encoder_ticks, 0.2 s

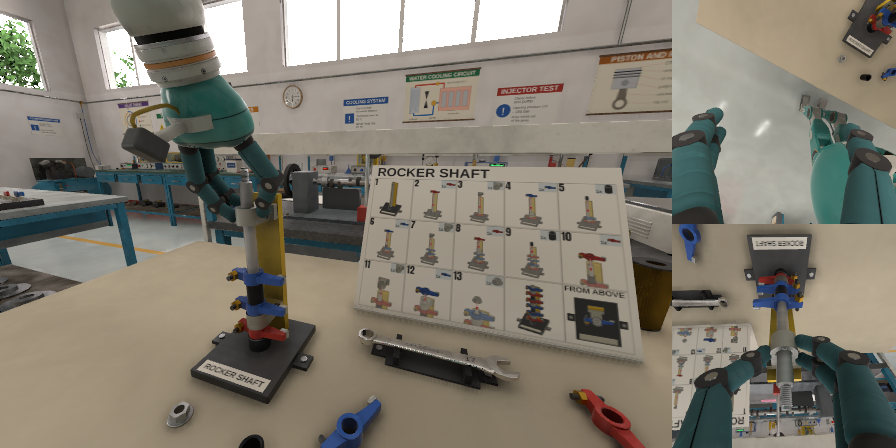R joints 108 7 -74 67 69 -91 4, 510 148 222, 45 -8 -89, 21 98 1, 23, tips 0 -21 145, 12 19 146, -12 20 147. L joints 90 115 -54 126 -58 102 -42, 271 381 343, 0 1 -100, 16 -99 -1, 126, tips 0 75 145, 12 -74 147, -12 -74 147. Torso joints 480. Base. Head 5 15. Camera 201 8 284, 96 8 -26, 9 -100 0
3280,2129,1204,2813,2829,1013,2095,23,0,-21,145,12,19,146,-12,20,147,3077,3352,1429,3481,1384,3204,1570,126,0,75,145,12,-74,147,-12,-74,147,480,0,0,2048,2104,2217

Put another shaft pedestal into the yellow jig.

3256,2122,1189,2820,2810,1029,2104,9,0,0,136,12,4,141,-12,2,140,3077,3353,1429,3482,1384,3203,1569,126,0,75,145,12,-74,147,-12,-74,147,480,0,0,2048,2103,2217
